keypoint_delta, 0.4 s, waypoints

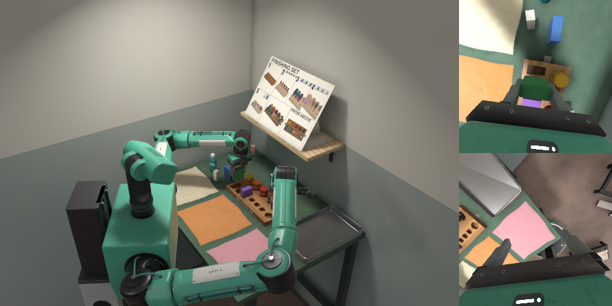R 181 1054 1172, 0 100 0, 5 0 -100, 110. L 31 1198 1700, -8 99 14, 85 0 53, 55. Base. Camera 1321, -1 54 84, 100 1 0

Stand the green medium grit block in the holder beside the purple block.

R500500500499500500499500500 L515542480496501497504501502 B500500500
